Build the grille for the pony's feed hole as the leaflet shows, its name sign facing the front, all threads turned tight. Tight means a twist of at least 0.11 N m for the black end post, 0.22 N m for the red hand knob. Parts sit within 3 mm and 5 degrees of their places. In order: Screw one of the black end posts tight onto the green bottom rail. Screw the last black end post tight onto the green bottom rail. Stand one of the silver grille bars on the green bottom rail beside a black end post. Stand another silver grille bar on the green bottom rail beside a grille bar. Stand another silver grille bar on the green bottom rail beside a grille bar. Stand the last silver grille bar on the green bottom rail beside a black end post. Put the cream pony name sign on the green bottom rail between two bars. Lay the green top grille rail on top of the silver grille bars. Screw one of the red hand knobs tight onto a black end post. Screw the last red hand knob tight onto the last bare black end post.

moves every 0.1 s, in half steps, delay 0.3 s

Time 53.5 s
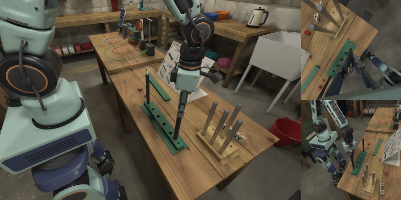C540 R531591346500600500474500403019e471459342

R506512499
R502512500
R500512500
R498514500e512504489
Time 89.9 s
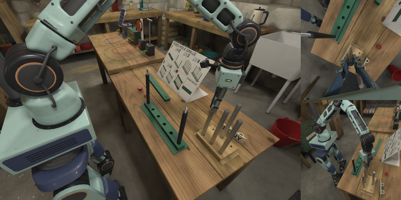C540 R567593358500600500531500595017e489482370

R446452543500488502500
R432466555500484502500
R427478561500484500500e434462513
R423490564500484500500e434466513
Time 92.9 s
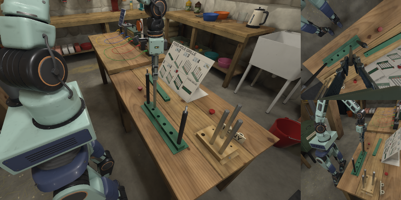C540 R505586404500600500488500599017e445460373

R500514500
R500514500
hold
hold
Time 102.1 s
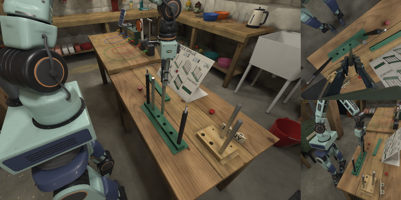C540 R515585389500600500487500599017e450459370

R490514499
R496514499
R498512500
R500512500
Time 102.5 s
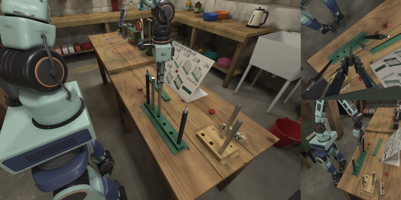C540 R512588389500600500487500599017e449459369

R500512500
R500508500
hold
hold
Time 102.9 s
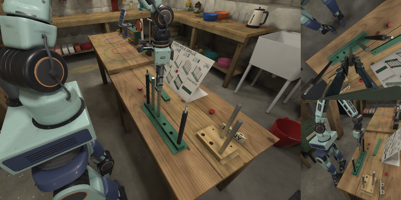C540 R511591389500600500487500599017e450460371

hold
R500514500
R500528500
R500524500
R500514500500500500519
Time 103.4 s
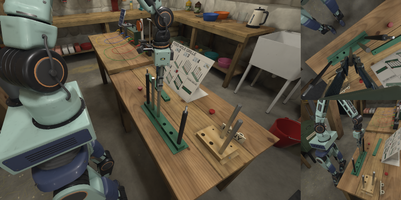C540 R511593389500600500487500599017e451461372

hold
hold
hold
hold
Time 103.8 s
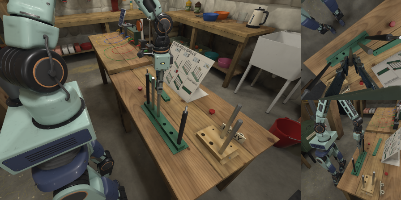C540 R511596389500600500487500599025e453462374

hold
R500496500
R500476500
R500450500
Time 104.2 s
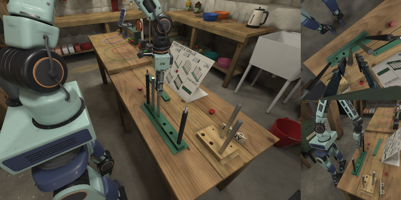C540 R511596389500600500487500599036e453462374

R502430498e468476471
R509422495500500502509e470478468
R528424488
R554434475
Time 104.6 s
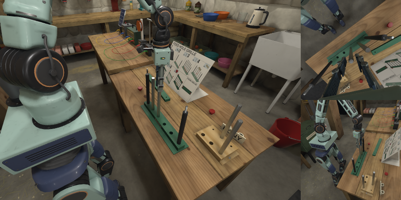C540 R512584389500600500487500599036e448458369

R576446464
R586458457
R597468453
R599480453
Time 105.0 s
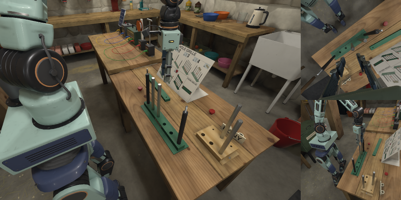C540 R524570383499600500487500599045e449457364

R601488453
R599492453
R601498451
R601504453
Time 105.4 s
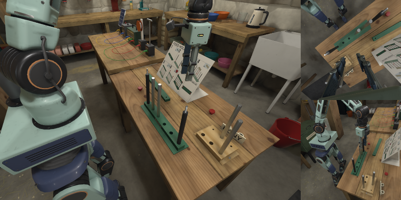C540 R543566374499600500487500599045e463463367

R599512453e581554497
R599518453e582562491
R599530455
R592540460
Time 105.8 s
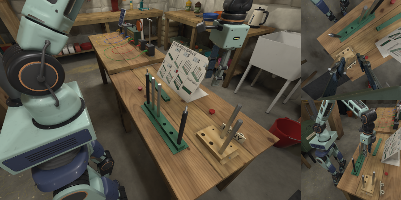C540 R565567364499600500487500599045e481473367

R573544467
R556542477
R532528486
R515514494
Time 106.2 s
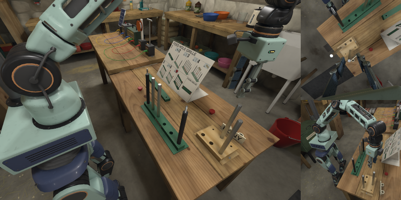C540 R585576354498600500487500599045e499489361

hold
R502500500
hold
hold
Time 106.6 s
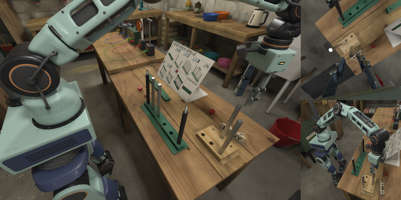C540 R589579353499600500487500599045e503494359

hold
R500520500
R500542500
R500562502
R500568502
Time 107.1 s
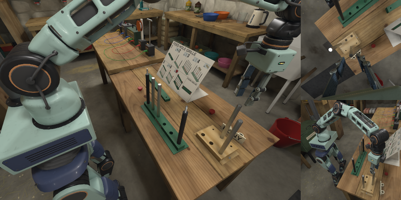C540 R589579353500600500487500599045e503494359

R500556500
R498542500
R500520500
hold
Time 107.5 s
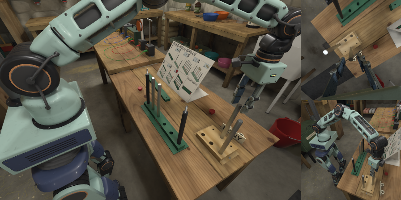C540 R589592353499600500487500599045e505499360

hold
R500500500500500500460
R500500500500500500460
R500500500500500500460
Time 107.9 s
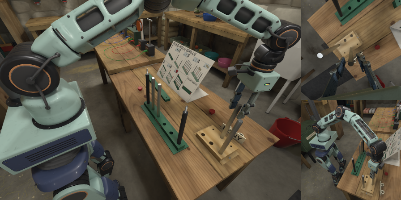C540 R589596353499600500487500599045e506500361

R500500500500500500463
hold
hold
hold
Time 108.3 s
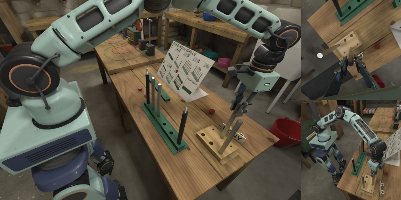C540 R589596353500600500487500599018e506500361

hold
R500476500
R498452500
R490436503e479468507
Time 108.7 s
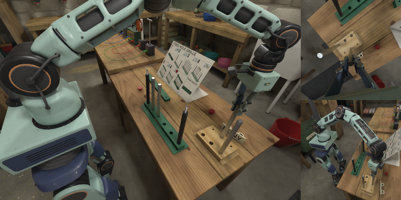C540 R589596353499600500487500599017e506500361

R477434509
R451440520
R426452526
R409468532
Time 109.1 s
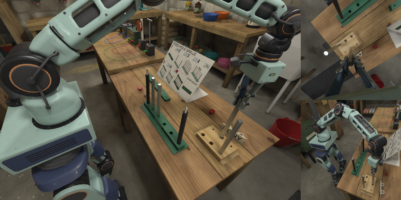C540 R586584354500600500487500599017e501493362

R403482533
R400496535
R396504536
R398510535e427458514
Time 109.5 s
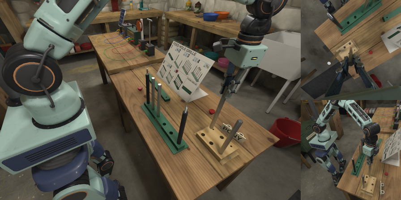C540 R568577360501600500487500599017e485477367

R400516535
R400518537
R405518534
R415518529
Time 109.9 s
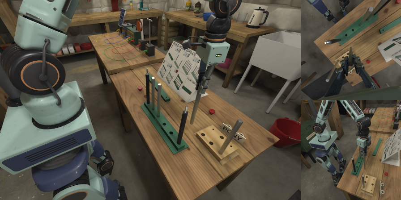C540 R543580369500600500487500599017e469467369

R434516523
R460508515
R481502508
R494500501
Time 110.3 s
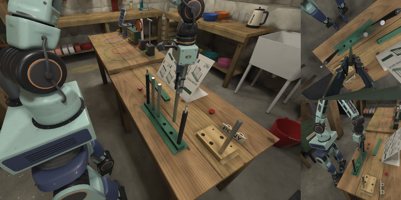C540 R528583374500600500487500599017e457461368

hold
hold
hold
hold
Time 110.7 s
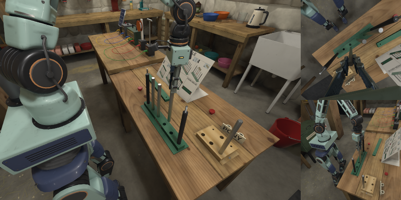C540 R525584375499600500487500599017e456460368

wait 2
R490504501
R480508499
R474510497
R476512497
R484512498
R492512499
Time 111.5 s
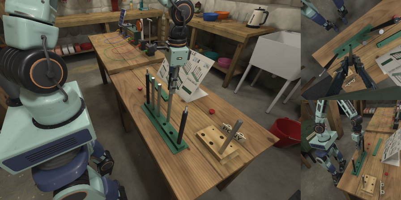C540 R522585375500600500487500599017e455459367

R496512499
R498514500
R500514500
R500512500
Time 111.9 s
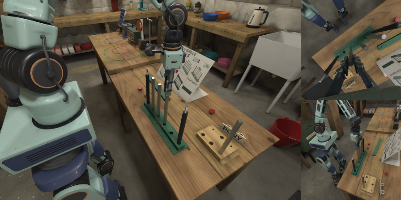C540 R519588375500600500487500599017e455460367

R500506500
hold
hold
R500514500
